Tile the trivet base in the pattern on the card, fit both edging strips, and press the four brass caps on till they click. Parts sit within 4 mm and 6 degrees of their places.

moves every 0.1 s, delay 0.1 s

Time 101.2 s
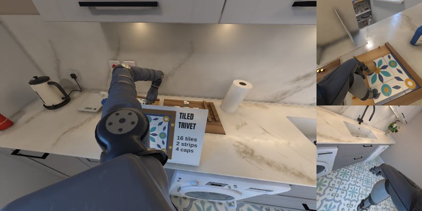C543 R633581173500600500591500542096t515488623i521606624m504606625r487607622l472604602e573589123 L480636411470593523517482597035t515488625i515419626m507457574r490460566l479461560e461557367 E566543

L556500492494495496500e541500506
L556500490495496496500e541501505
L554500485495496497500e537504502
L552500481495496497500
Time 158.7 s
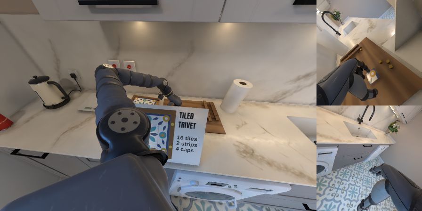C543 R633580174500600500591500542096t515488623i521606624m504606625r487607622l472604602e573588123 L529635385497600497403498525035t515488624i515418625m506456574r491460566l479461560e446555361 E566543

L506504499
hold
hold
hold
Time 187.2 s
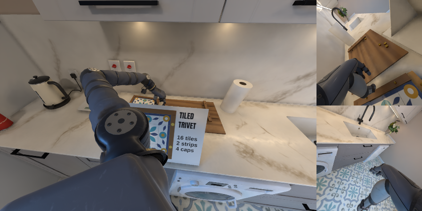C543 R633580174500600500591500542096t515488623i521606624m504606625r487607622l472604602e573588123 L503634401500600500401500516016t515475624i515431625m506456573r490460566l478460559e433556353 E566543

L553501497500499500500
L552500497
L552499497500499499500
L552499497500498500500
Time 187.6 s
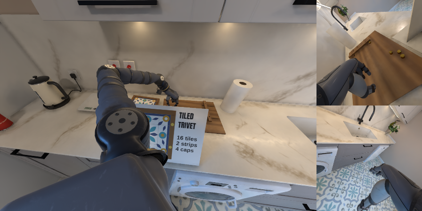C543 R633580173500600500591500542096t515488623i521606624m504606625r487607622l472604602e573588123 L529634399500600500401500515016t515475624i515431625m506456574r490459566l479461559e446556361 E566543

L552500498
L552500498501499500500
L552500497501499499500
L552499496
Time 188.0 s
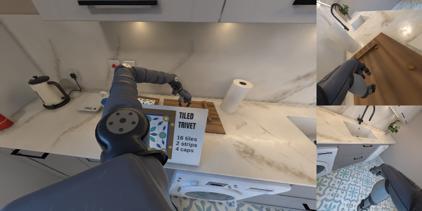C543 R633580173500600500591500542096t515488623i521606624m504606625r487607622l472604602e573588123 L551634399499600500401499513016t515475624i515431625m506456574r490459566l479461559e462557367 E566543

L552499497500499500500e547500506
L552500497500499500500
L553500498501499499500
L552503497501499500500
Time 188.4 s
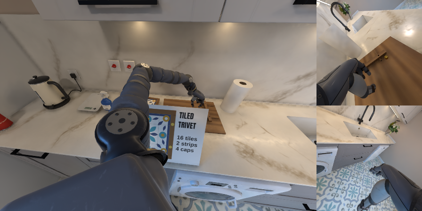C543 R633580173500600500591500542096t515488623i521606624m504606625r487607622l472604602e573588123 L573634398500600499401500512016t515475624i515431625m506456574r490459566l479461559e482557369 E566543

L547505497
L539507498500499500500
L525506499
L511503499501499499500
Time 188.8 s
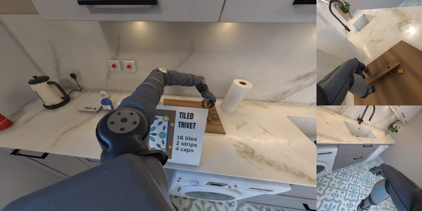C543 R633580173500600500591500542096t515488623i521606624m504606625r487607622l472604602e572588123 L592636397499600499401499511016t515475624i515431625m506456574r490459566l479461559e502561367 E566543

hold
hold
hold
hold
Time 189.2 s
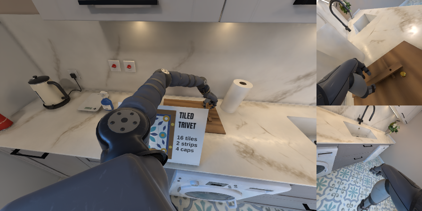C543 R633580173500600500591500542096t515488623i521606624m504606625r487607622l472604602e573588123 L594637397500600500400500510016t515475624i515431625m506456574r490459566l479461559e505562366 E566543

hold
L501500501
hold
hold
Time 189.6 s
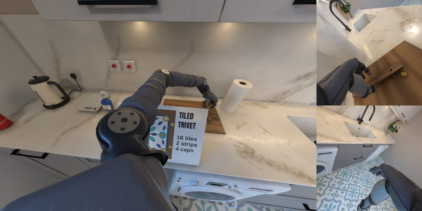C543 R633580173500600500591500542096t515488623i521606624m504606625r487607622l472604602e573588123 L594637397500600500400500510016t515475624i515431625m506456574r490459566l479461559e504562366 E566543

hold
L500505500e502499499
L500510500
L500512500
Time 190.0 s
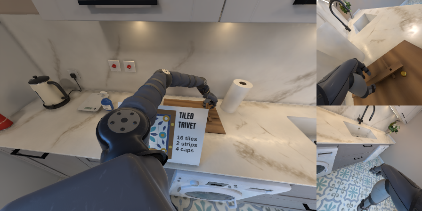C543 R633580173500600500591500542096t515488623i521606624m504606625r487607622l472604602e573588123 L594638397500600500400500510016t515475624i515431625m506456574r490459566l479461559e505562366 E566543

L500511499
L500506499
hold
hold
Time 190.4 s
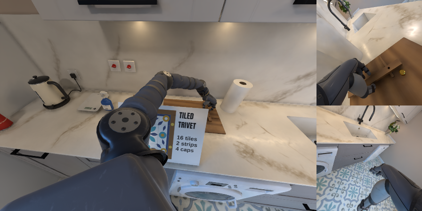C543 R633580173500600500591500542096t515488623i521606624m504606625r487607622l472604602e573588123 L594642397500600500400500510016t515475624i515431625m506456574r490459566l479461559e506565366 E566543

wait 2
Lt500497500i500504500
hold
Li500504500
Lt500497500i500504500
Li500504500
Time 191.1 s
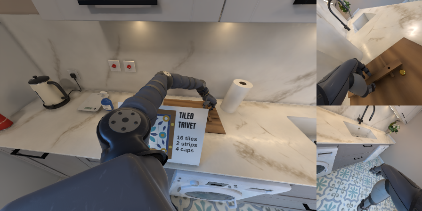C543 R633580173500600500591500542096t515488623i521606624m504606625r487607622l472604602e573588123 L594642397500600500400500510012t515473624i516434625m506456574r490459566l479461559e506564366 E566543

Li500504500
Lt500497500i500504500
Lt500498500i500503499
Lt501490497i502511496m500500498r500500498l500500498
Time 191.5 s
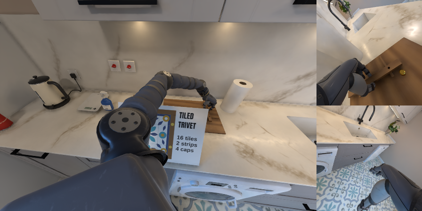C543 R633580173500600500591500542096t515488623i521606624m504606625r487607622l472604602e573588123 L594642397500600500400500510008t515470624i515438626m506456574r490459566l479461559e506564366 E566543

Lt501482494i503518493m500500497r500500497
L500493500t502479492i504520492m500500497l500500497
L500480500t502479493i503520492m500500497r500500497
L490475499500504500500m500500497r500500497l501499498
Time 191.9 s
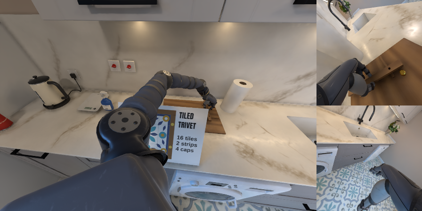C543 R633580173500600500591500542096t515488623i521606624m504606625r487607622l472604602e573588122 L594640397500600500400500510005t515468623i517439625m506456571r490460563l479460557e506564366 E566543

L473480496500511500500i502521492m500500497r500500497l501499498
L459488495500516500500i504520492m500500497r500500497l500499498
L453494495499518500500e463496506
L452499495499518500500m500500497r500499497l500500498e465497504
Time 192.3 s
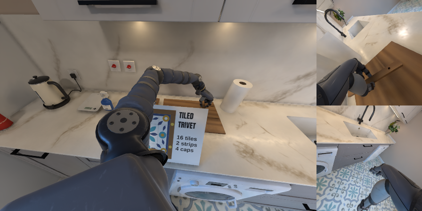C543 R633580174500600501591500542096t515488623i521606624m504606625r487607622l472604602e573588123 L584632396500600501403500523006t515469624i516440625m506456568r490460560l479459555e495560369 E566543

L453500494499519500500e468497502
L453500493500519501500m500500497r500499498l500499498
L452500493500519501500
L451501493499519500500t504479493m500499498r499499498l500499499
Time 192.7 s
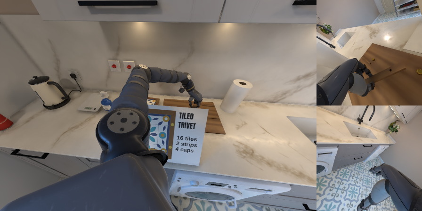C543 R633580173500600500591500542096t515488623i521606624m504606625r487607622l472604602e572588123 L561632392500600501414499551006t514469624i518440625m506456564r490459557l478459552e480559369 E566543

L451500494499519500500
L452500494499519501500
L452501494499519501500
L452500493499519501500
